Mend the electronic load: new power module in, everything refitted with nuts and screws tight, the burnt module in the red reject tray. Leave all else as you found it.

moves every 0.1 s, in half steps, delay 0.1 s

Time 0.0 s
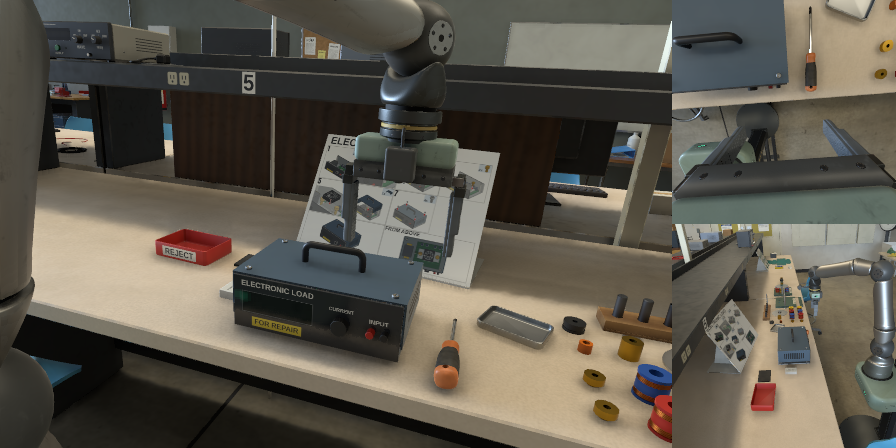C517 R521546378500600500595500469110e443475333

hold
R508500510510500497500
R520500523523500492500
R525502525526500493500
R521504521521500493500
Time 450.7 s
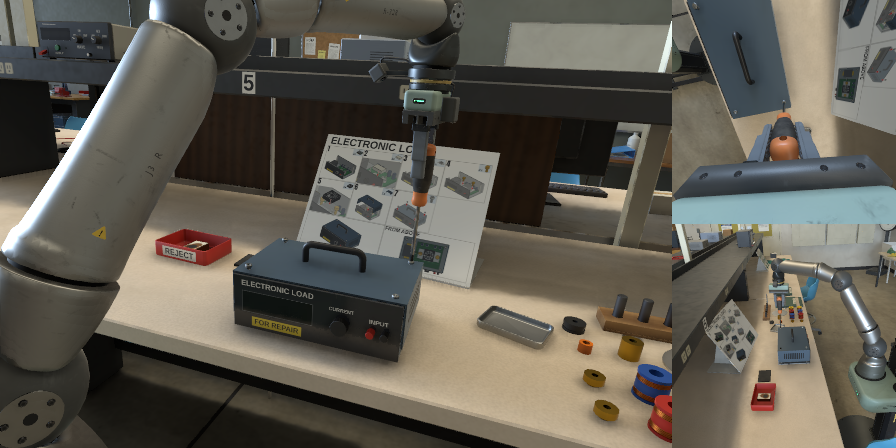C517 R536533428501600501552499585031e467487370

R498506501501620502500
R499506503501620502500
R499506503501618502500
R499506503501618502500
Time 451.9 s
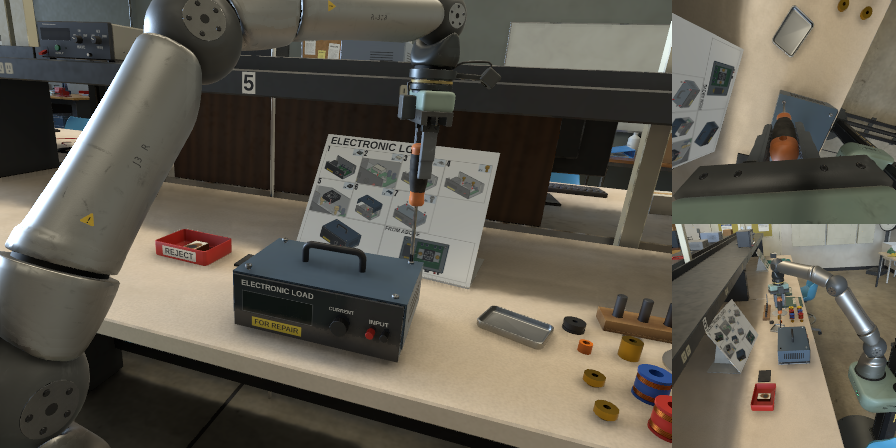C517 R536533428500600500492500400031e461490380

R501506502501618502500
R501506502500620500500
R501506502500620500500
R501506502500618500500
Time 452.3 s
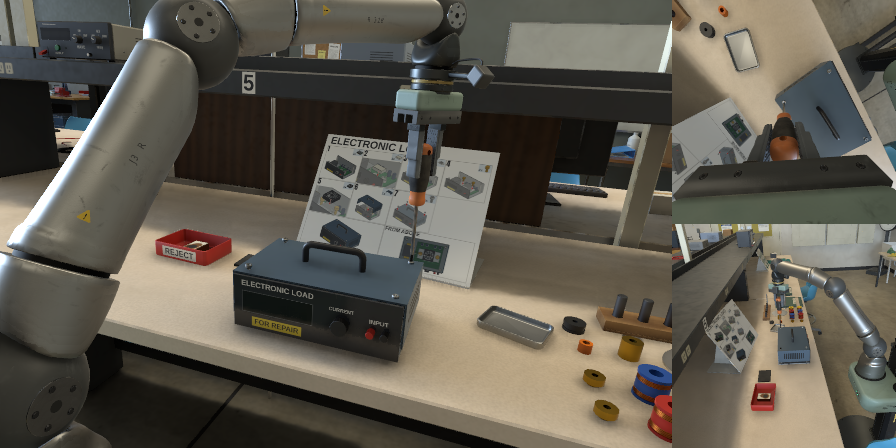C517 R536533428500600500418500443031e459491383

R500506500500610500500e488512523
R500506500500570500500
R501506502499526498500
R501506502500506500500
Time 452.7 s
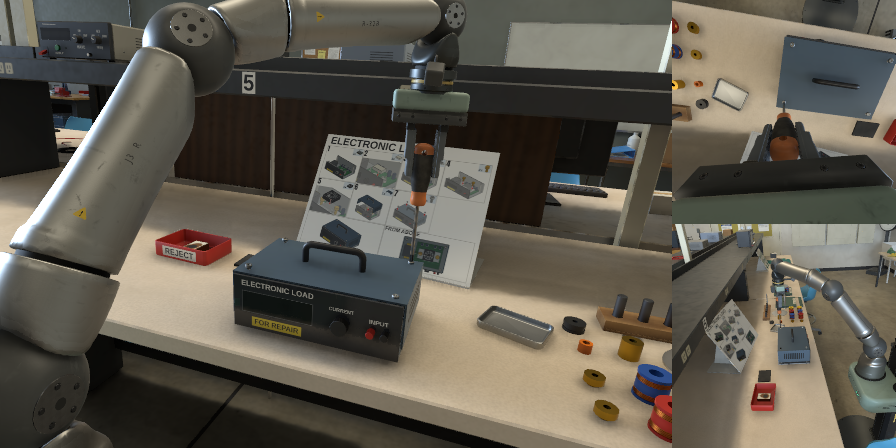C517 R536533428500600500401500512031e458493387

hold
hold
R501498502
R501492502500492500500
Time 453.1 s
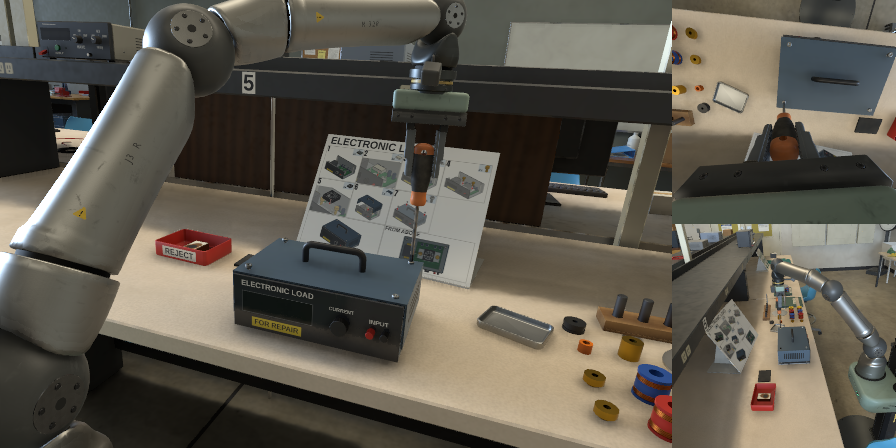C517 R536533428500600500401500514031e458493387

R500490500502452499500
R500494500502408499500
R500498500499388498500
R500500500499384498500
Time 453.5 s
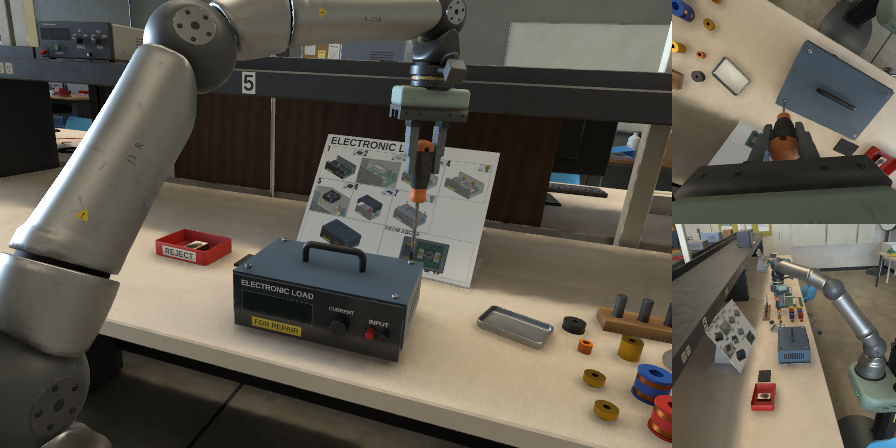C517 R536532428500600501405500468031e459492385

R498498501500384500500
R500498500500384500500
R498500501500384500500
R497500499500384500500
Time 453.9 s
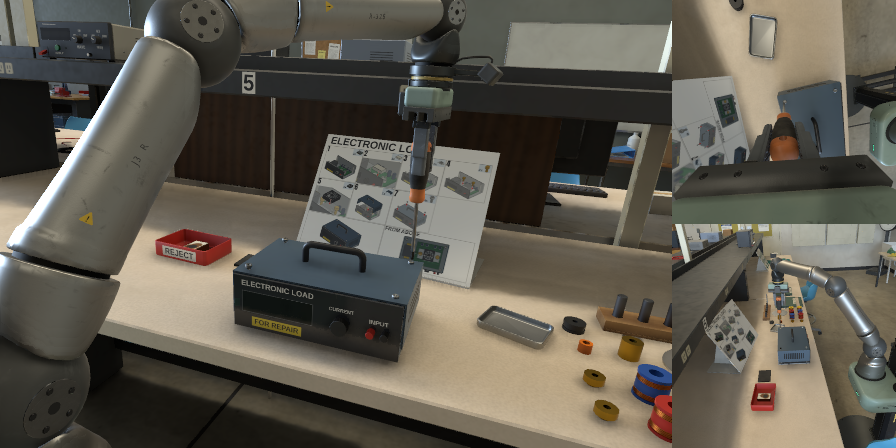C517 R536532428500600501465501406031e461490381

R500500500500384500500
R500500500500382500500
R500498500499382498500
R499498498499384498500e504498491
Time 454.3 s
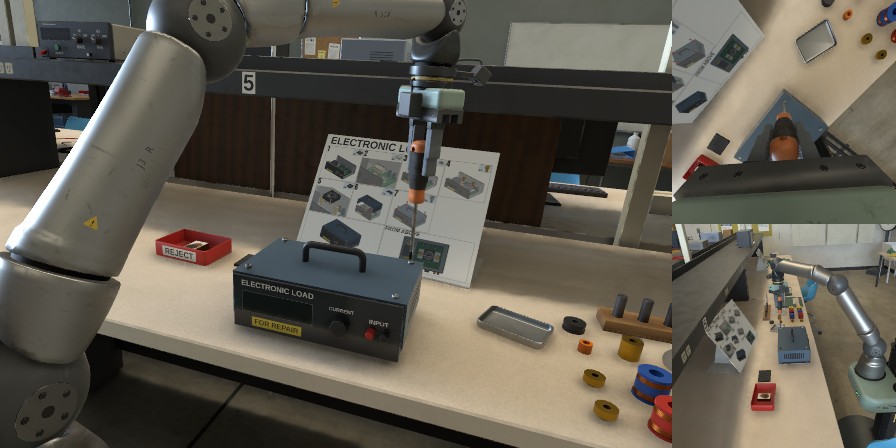C517 R536532428500600501551501414031e463489377

R500500500500384500500
R500500500500384500500
R501500497500384500500
R499500498500384500500
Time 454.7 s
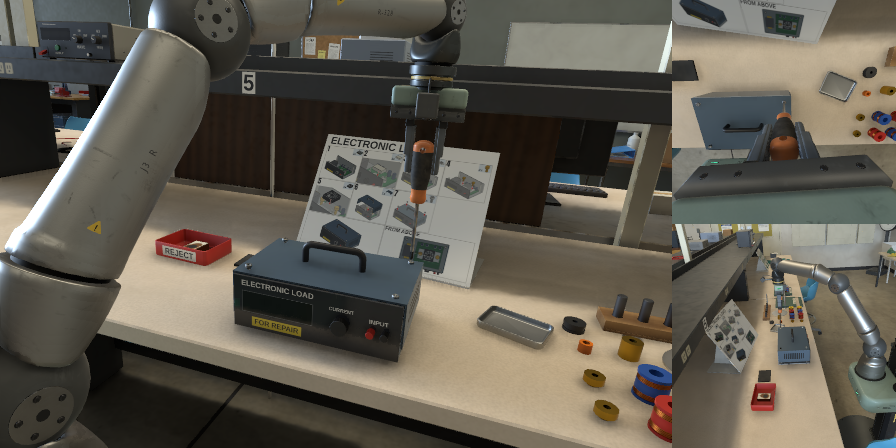C517 R536532428500600500599500485031e464489375

R500500500500384500500
R500498500499382498500
R500498500501382497500
R500500500500384500500
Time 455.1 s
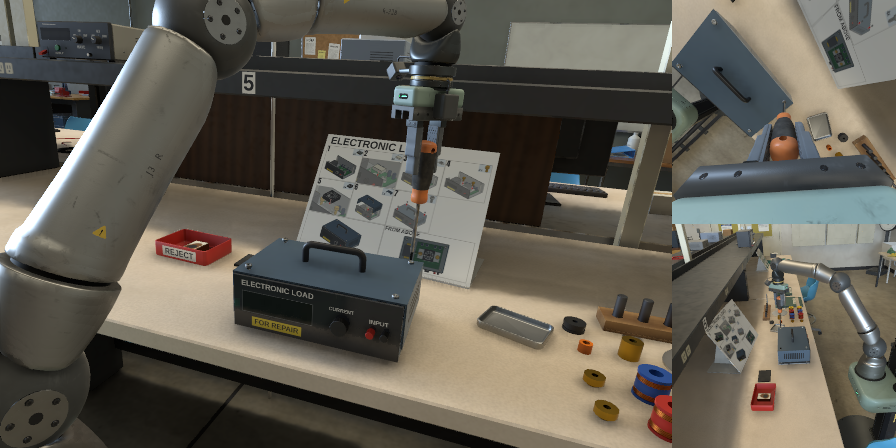C517 R536532428500600500573500568031e466488372

R502500499500384500500
R500502500500392500500
R499506498500434500500
R500514500500484500500
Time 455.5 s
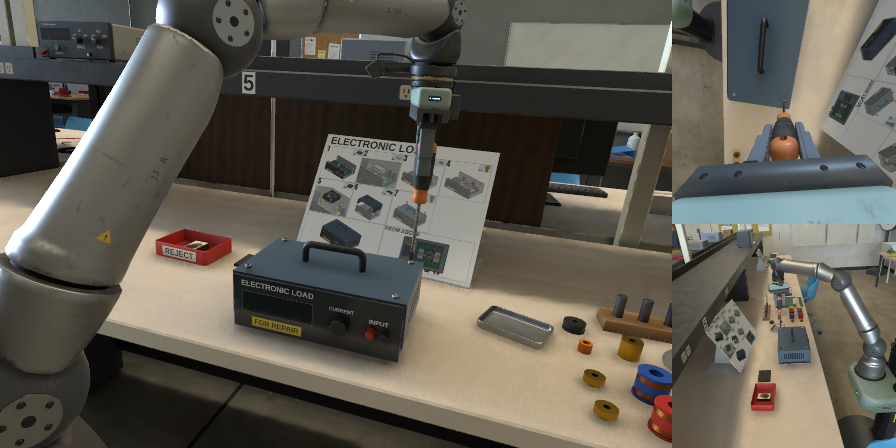C517 R536532427500600500501500600031e468488369

R501512502500544500500
R498508501500594500500
R498506501501614502500
R498506501501618502500e487502518
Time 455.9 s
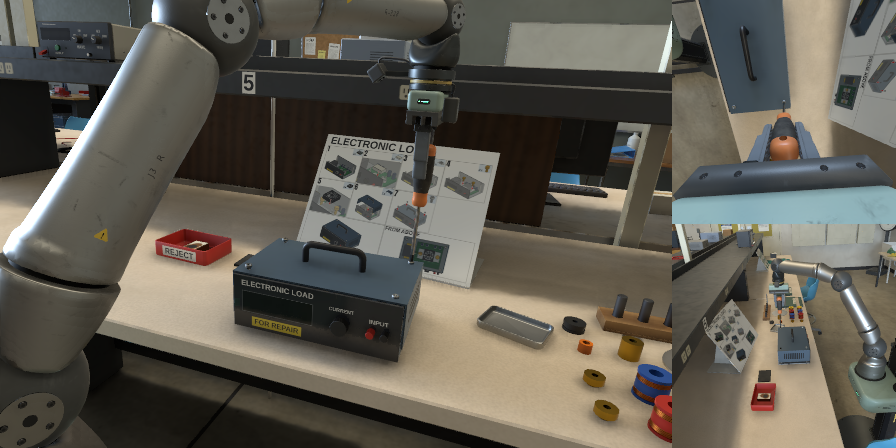C517 R536533428501600501543499590031e467487369

R499506503499620503500
R499506503499618503500
R499506503501618502500
R499506503501620502500
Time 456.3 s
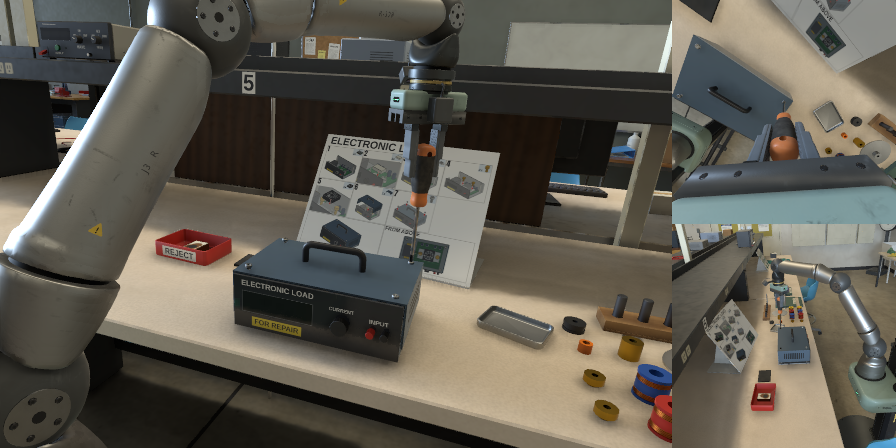C517 R536533427501600500597499524031e465488373

R499506503501618502500
R499506503501618502500
R499506503501618502500
R499506503501618502500
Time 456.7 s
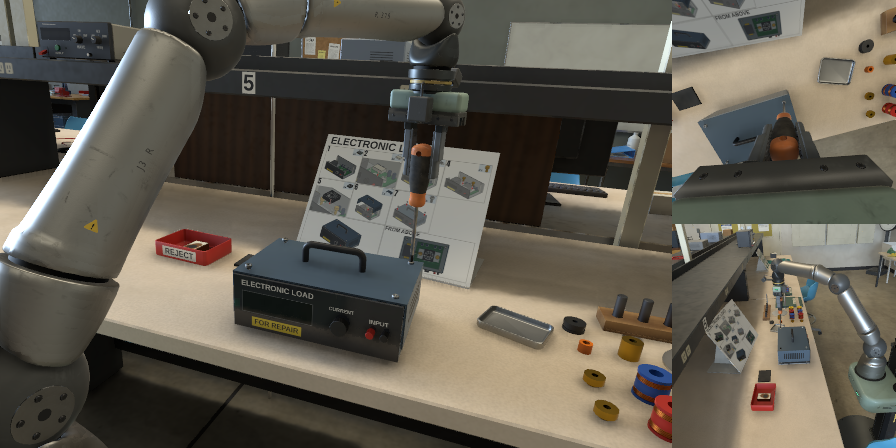C517 R536533428501600500580500440031e463489375

R501506502501620502500
R501506502501620502500
R499506503501618502500
R499506503502618499500e485506522
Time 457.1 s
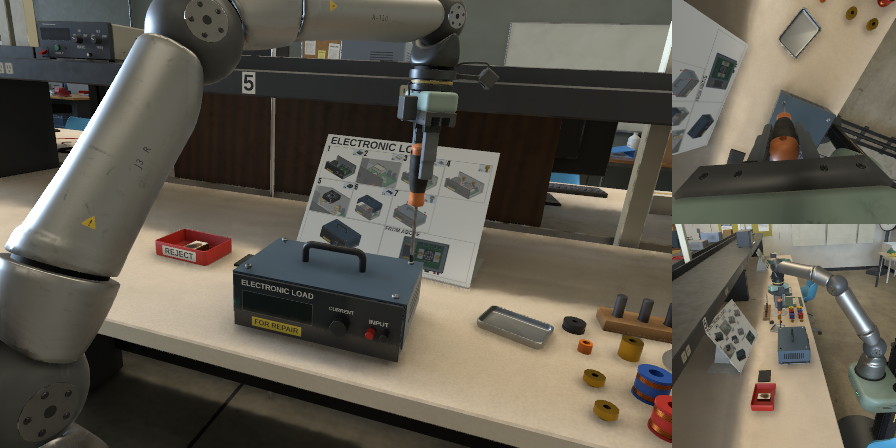C517 R536533428500600500504500400031e462490379

R501506502500620500500
R502506503500620500500
R501506502503618501500
R501506502502618499500
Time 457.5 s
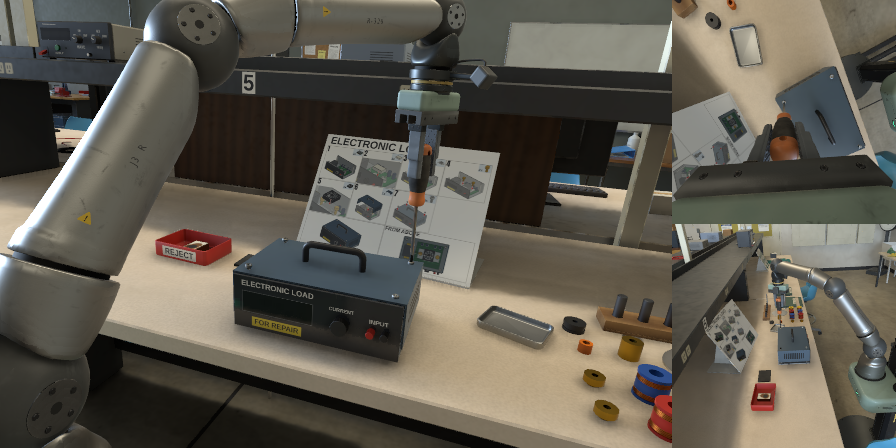C517 R536534428500600500424500435031e460491383

R501506502500618500500
R501506502500610500500
R500506500500570500500
hold
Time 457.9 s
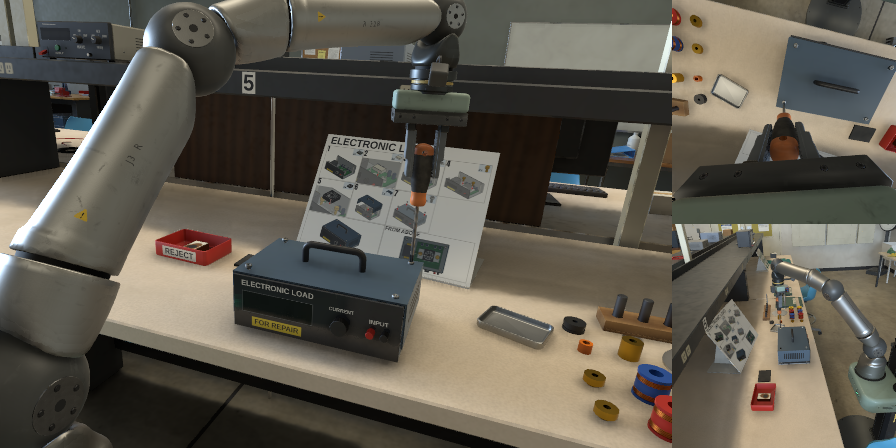C517 R536534428500600501400500510031e458493386

hold
R501506502500502500500
hold
hold
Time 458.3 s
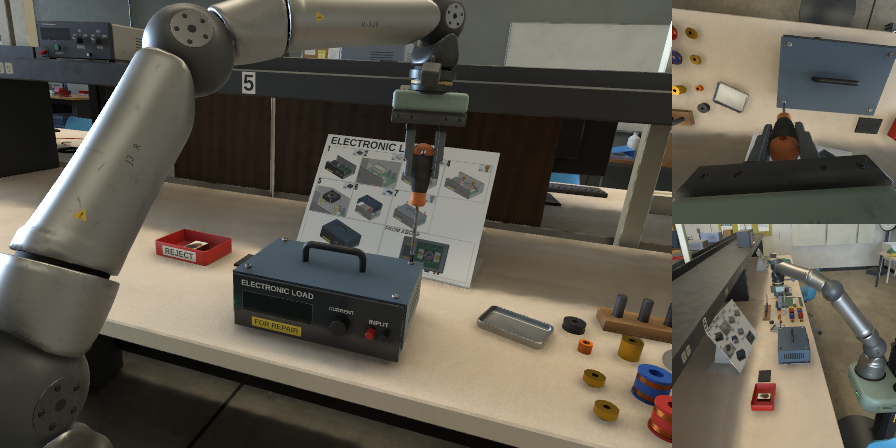C517 R536534428500600500401500515031e458493387

R500498500
R500492500500492500500
R500490500500450500500
R500494500502408499500
R501498502502388499500
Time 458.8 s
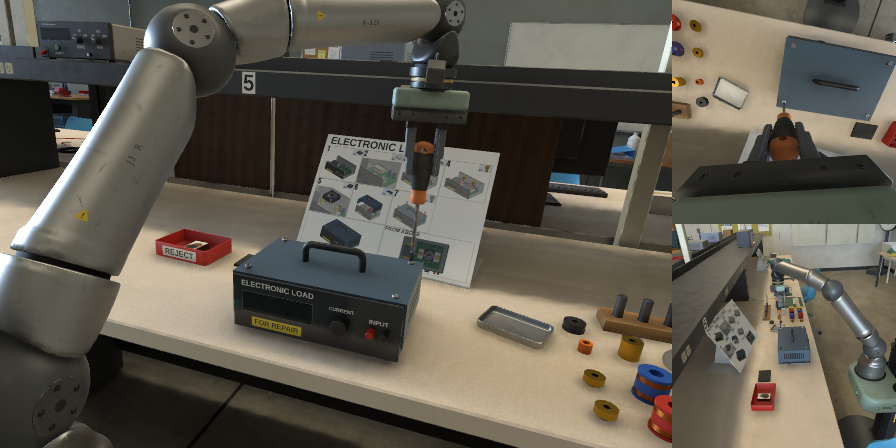C517 R536533428500600500400500499031e458493386

R501500502500384500500
R500498500500384500500e506494490
R498498501499384498500
R498500501499382498500
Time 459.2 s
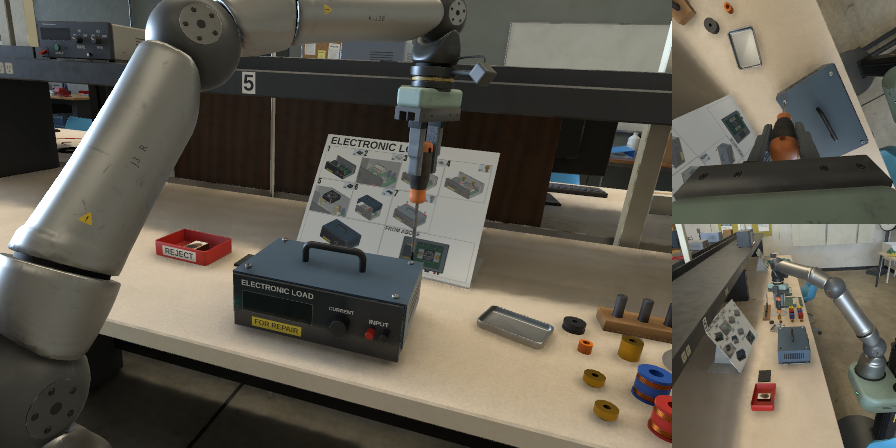C517 R536532428500600501436500423031e460491382

R499500498500382500500
R499500498500384500500
R498500501500384500500
R500500500500384500500
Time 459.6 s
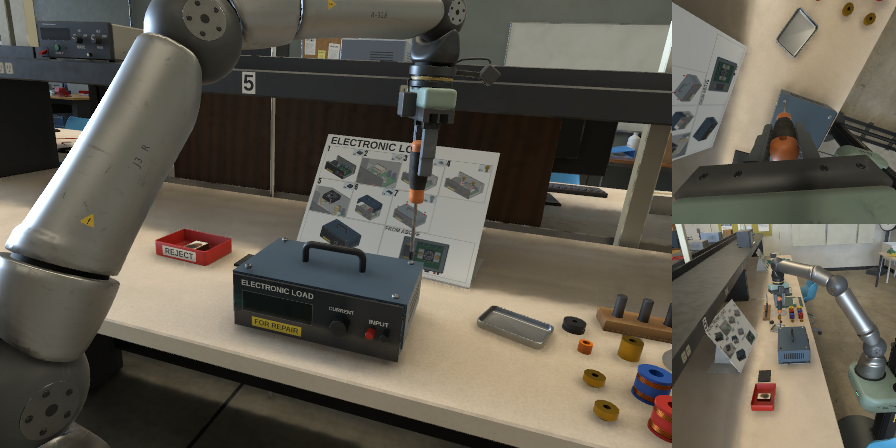C517 R536532428500600501520501402031e462489379

R502498499499384498500
R500498500499384498500
R498500501500384500500
R499500498500384500500
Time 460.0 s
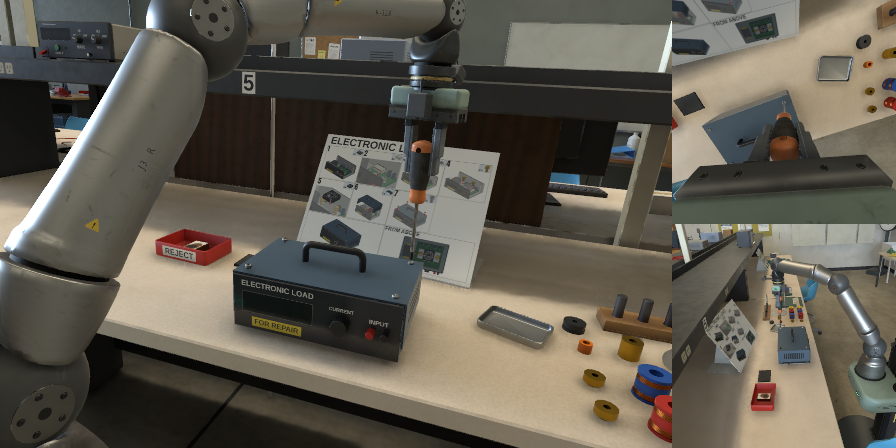C517 R536532428500600500589500454031e464489375

R499500498500382500500
R500500500500382500500
R502500499500384500500
R500498500500384500500
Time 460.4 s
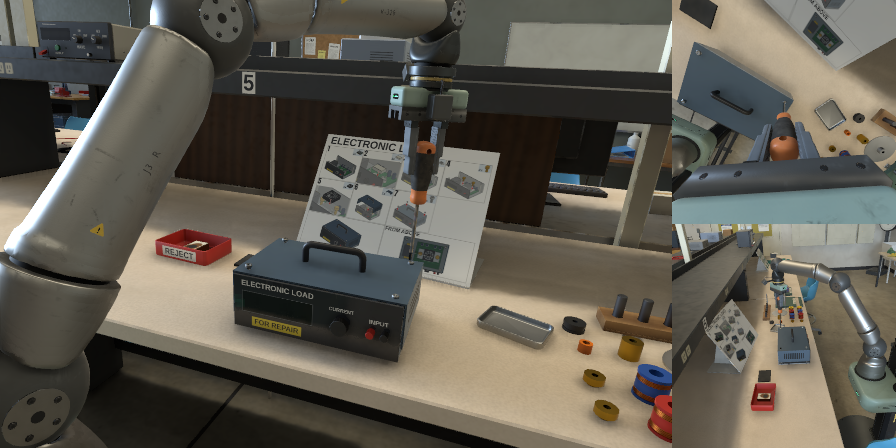C517 R536532428500600500592500540031e466488372

R500498500501384497500
R500500500501384497500
R500502500500390500500
R502508499500432500500
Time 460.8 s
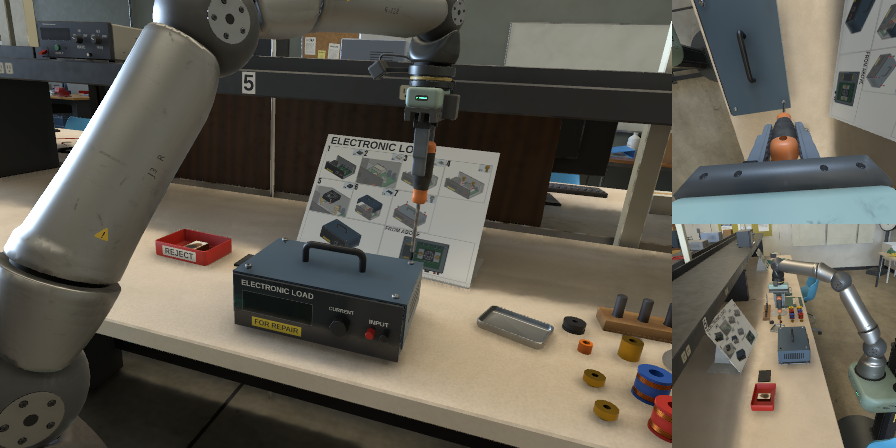C517 R536532428501600500527499596031e468487369

R502514499
R500510500500496500500
hold
hold
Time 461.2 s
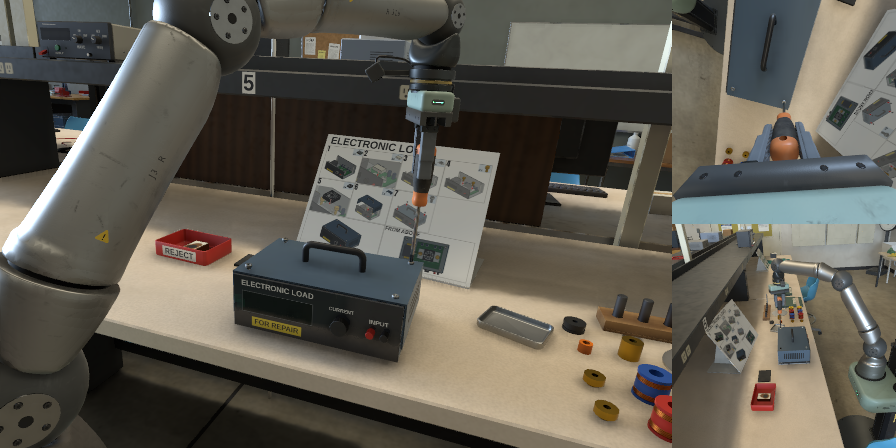C517 R536533427501600501496499600031e468487368

R500508500
R500508500500510500500e494500506
R500508500500548500500e492500511
R499508503498586501500e491502512
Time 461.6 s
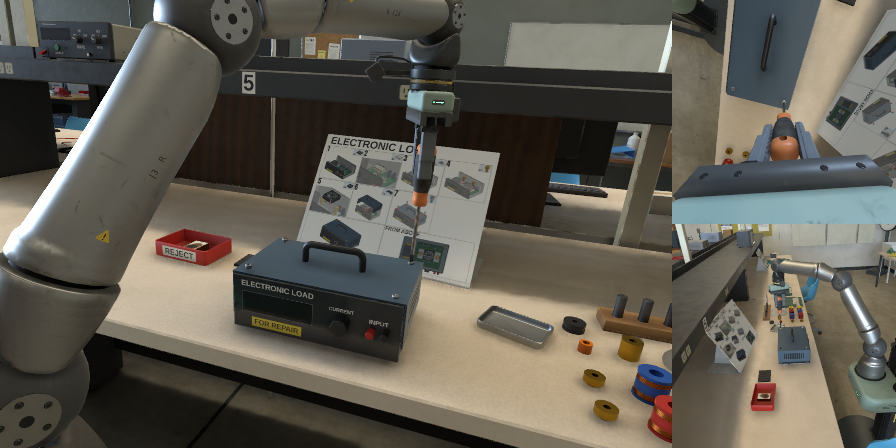C517 R536533427500600501499499600031e468487369

R498506501499604503500e492502514
R500506500501608502500
R498506501501608502500
R499506503499610503500
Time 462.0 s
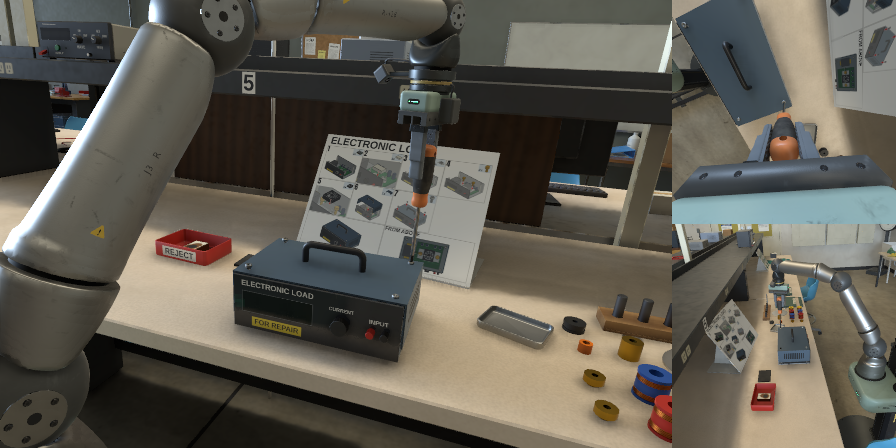C517 R536534427501600501565499576031e466487371

R499506503499610503500
R499506503501608502500
R499506503501608502500
R499506503501610502500
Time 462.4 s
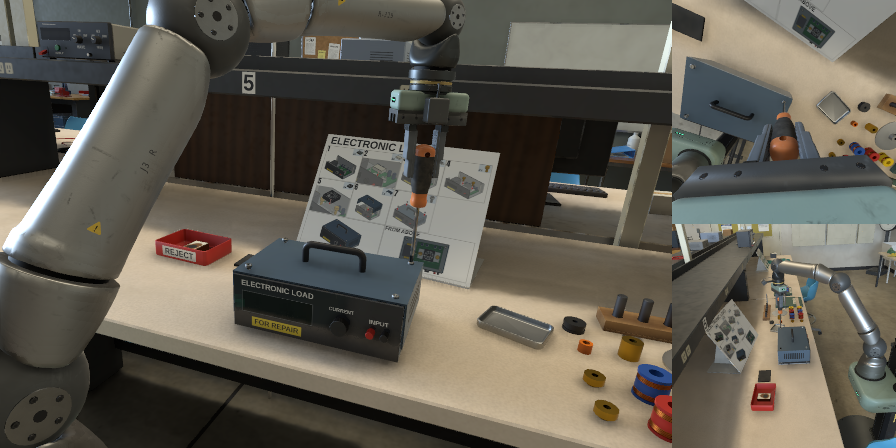C517 R536534427501600500600499505031e464488374

R499506503501608502500
R499506503501608502500
R500506504501610502500
R499506503501608502500
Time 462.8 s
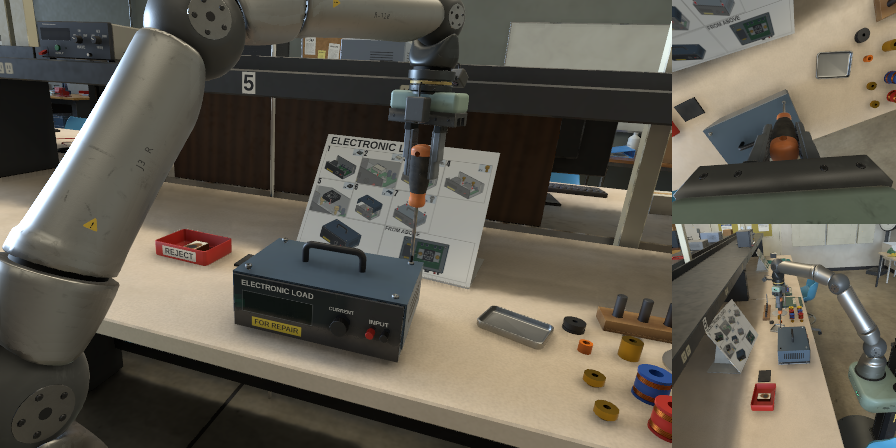C517 R536534428500600500573500432031e463489376

R499506503503582501500
R499506503503556501500
R500500500500496500500
hold
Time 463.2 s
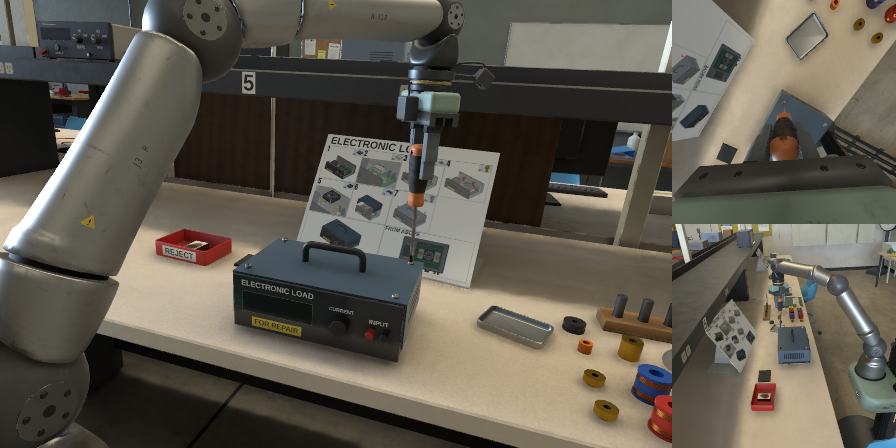C517 R536534428500600500523500403031e462489378

hold
hold
hold
R501500502500506500500
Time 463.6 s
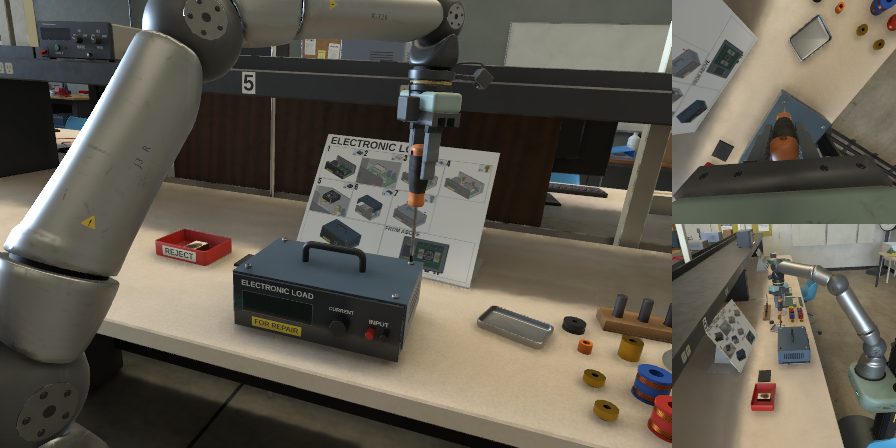C517 R536534428501600500532500405031e462489378

R503498501501510502500
R503494501
R500490500
hold
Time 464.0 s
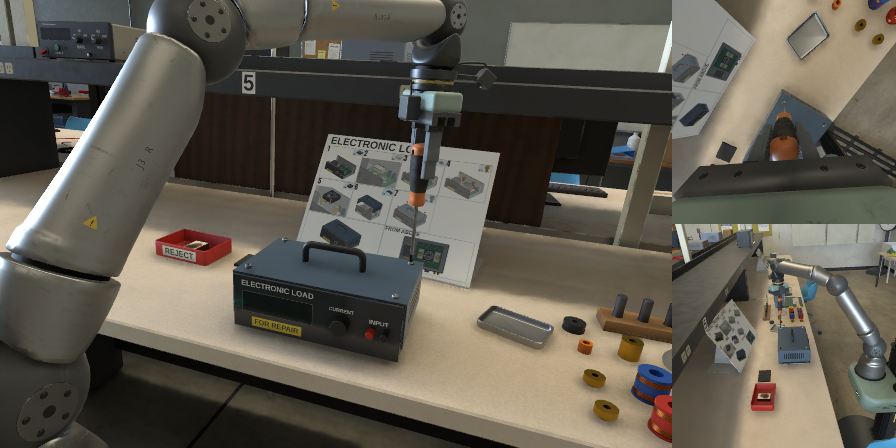C517 R536533428499600500528500404031e463490378

R500496500
hold
hold
R496484500500492500500
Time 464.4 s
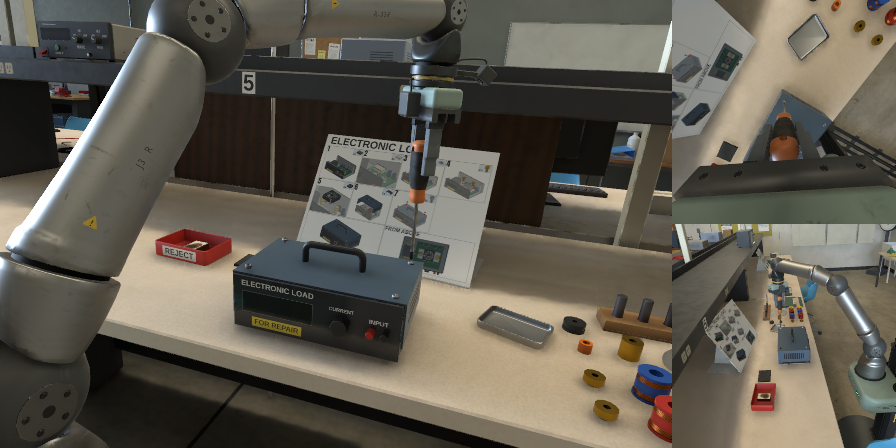C517 R536532428500600500528500404031e463489378

R489470504500478500500
R469474510500444500500
R454486516500412500500
R443492518500398500500
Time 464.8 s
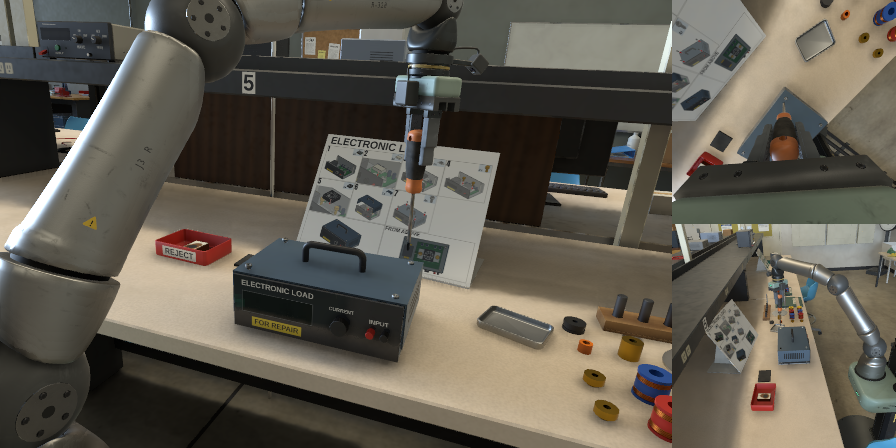C517 R533528429500600500548500412031e462488377

R444494519500396500500
R446494519500394500500
R446494519500394500500
R445494517500396500500
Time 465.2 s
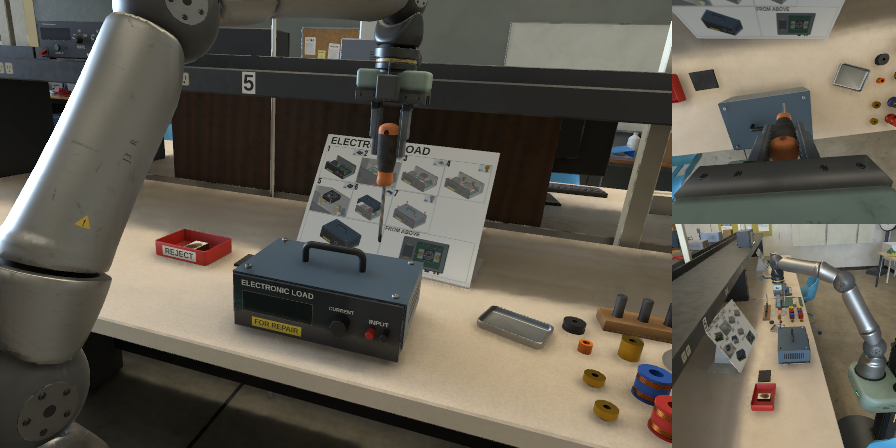C517 R521526433500600500596500473031e456484372

R446494519500396500500
R446494519500396500500
R446496519500396500500
R443498518500394500500
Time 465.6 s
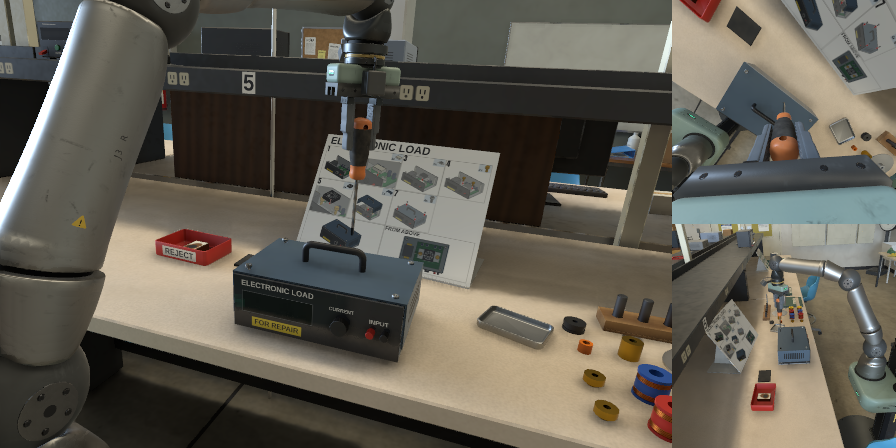C517 R509525437500600500587500550031e452482368

R446500519500394500500
R446498519501396502500
R446500519501396502500
R445500517500396500500
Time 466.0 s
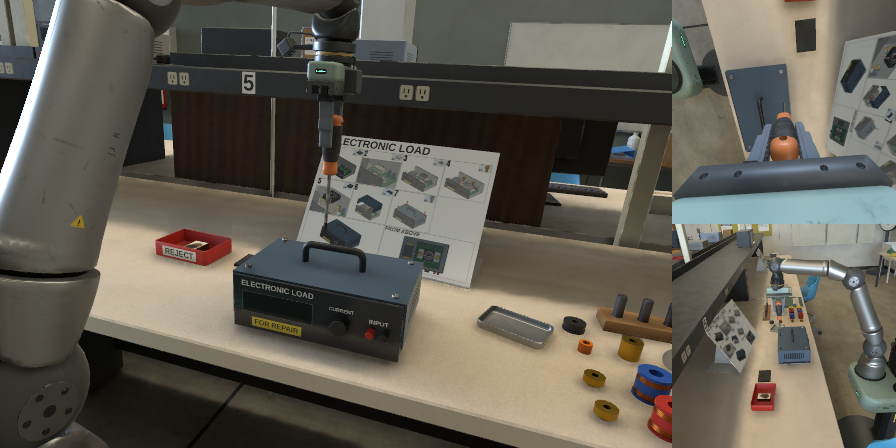C517 R497525441500600500524500597031e450480366

R445498517500396500500
R448498518500402500500
R456500515500412500500
R466500512501434502500
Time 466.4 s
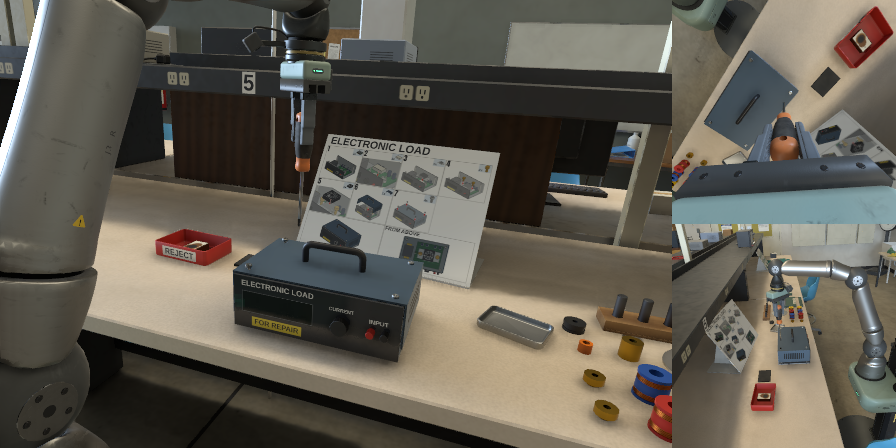C517 R485525445500600499449500586031e447479364

R479500507501458502500
R490498503500478500500
hold
hold
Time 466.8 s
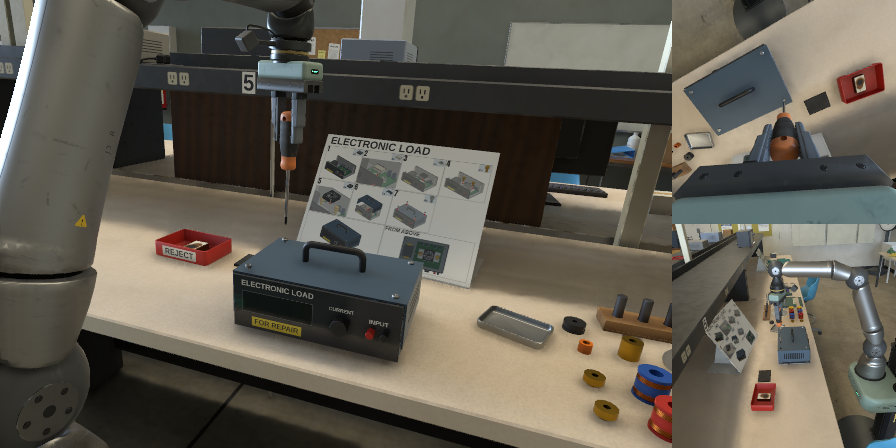C517 R480525447500600500422500562031e447479364

hold
R500514500
R502528499502500499500
R501530497
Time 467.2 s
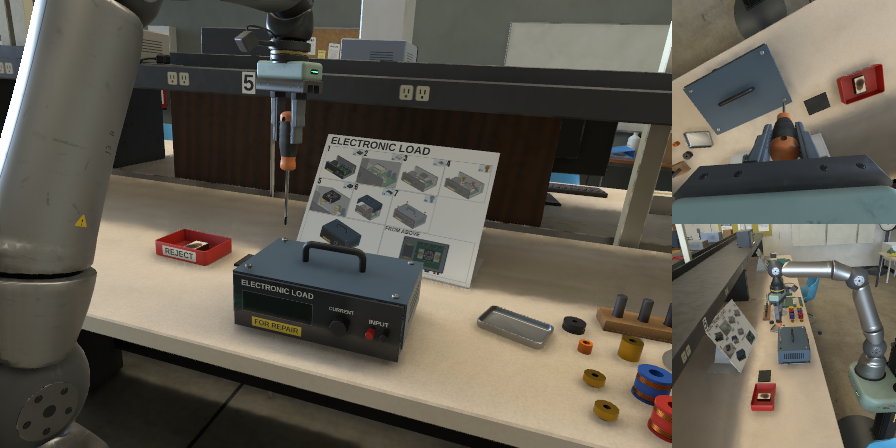C517 R480526447500600500422500562031e446479364

R499524498
R500522500
R500520500500508500500
R500510500500550500500
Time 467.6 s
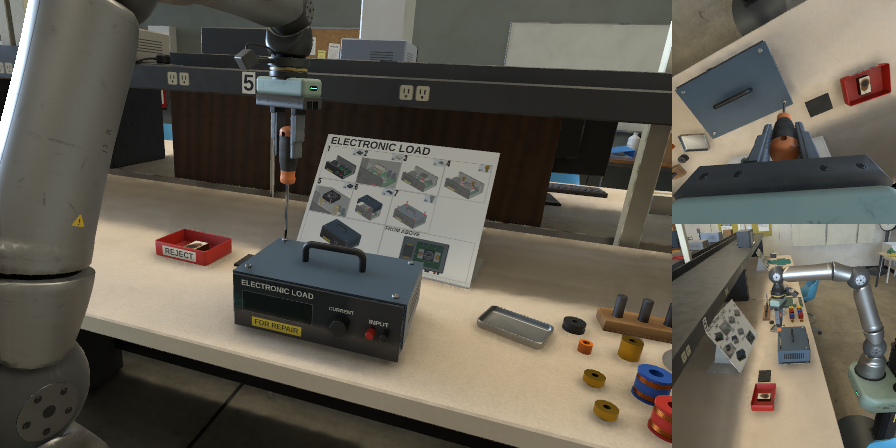C517 R480532446500600500421500562031e446479363

R500506500500594500500
R500506500498614501500
R500506500498616501500
R500506500498618501500
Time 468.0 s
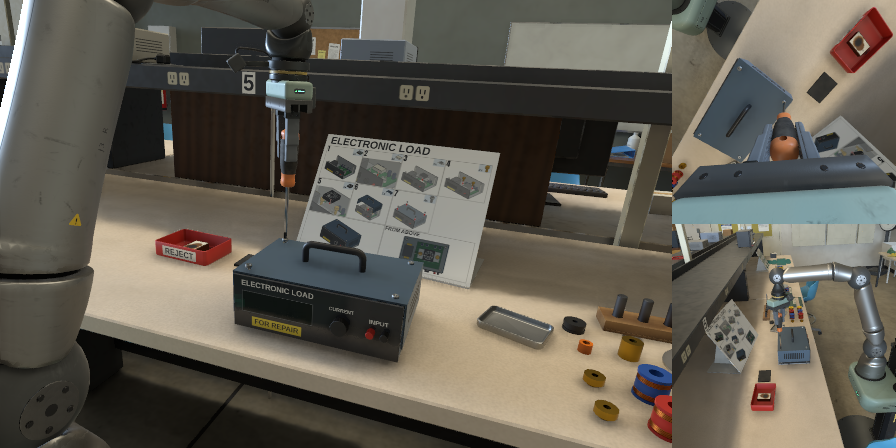C517 R480533446500600501469499595031e445478363

R498506501498618501500
R498506501500618500500
R498506501500618500500
R498506501501618502500
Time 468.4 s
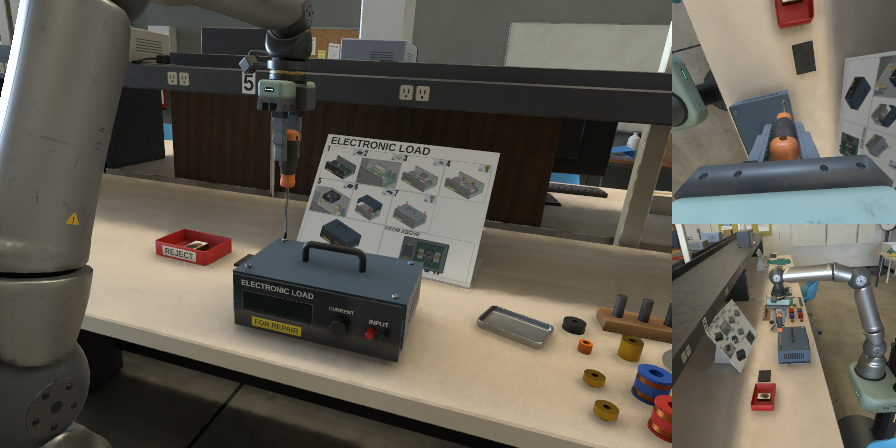C517 R480533446500600501554499584031e444478363

R499506503499618503500
R499506503499616503500
R499506503501618502500
R498506501501618502500e485500506
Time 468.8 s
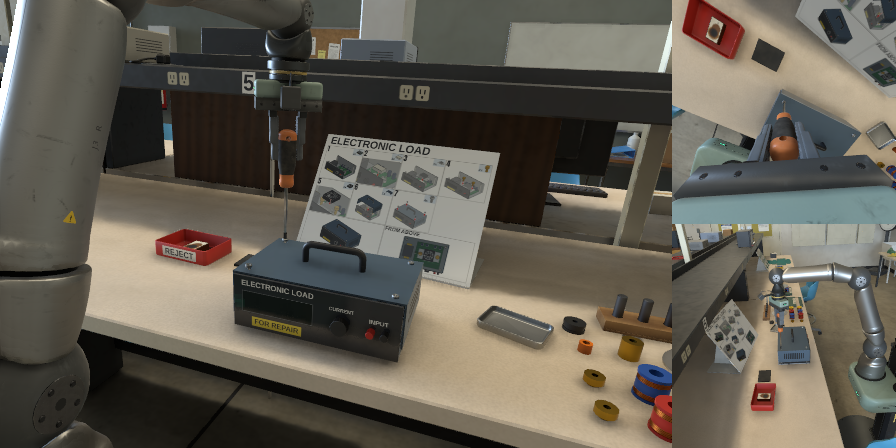C517 R480533446500600500599500512031e442479364

R499506503500618500500
R499506503500618500500
R501506502501618502500
R501506502501618502500
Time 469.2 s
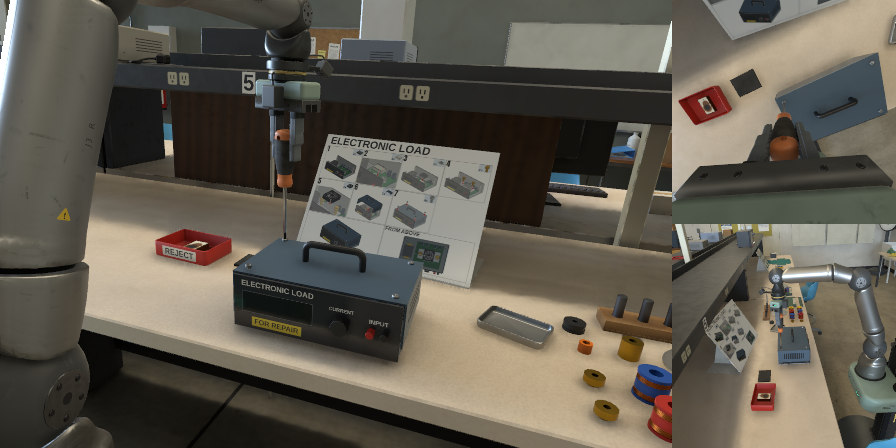C517 R480533447500600500571500430031e440479365

R499506503500618500500
R499506503500618500500
R501506502500618500500
R501506502500618500500
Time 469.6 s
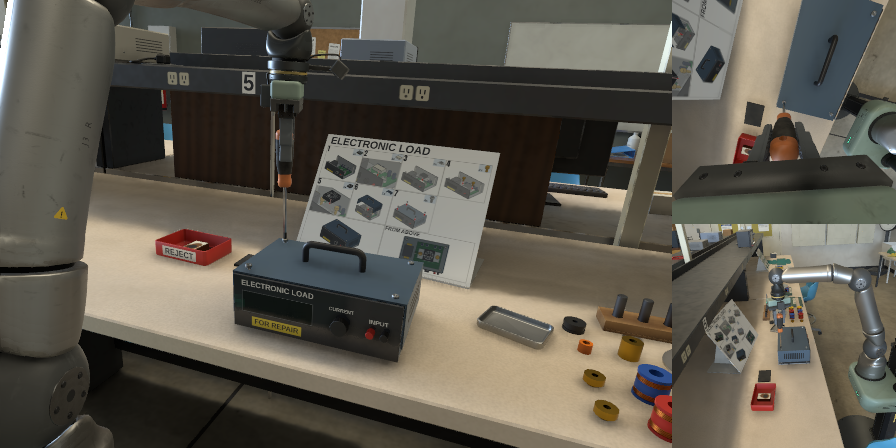C517 R480533447500600500491500400031e439479366

R500506500500618500500
R500506500500618500500
R500506500500610500500
R501506502499568498500
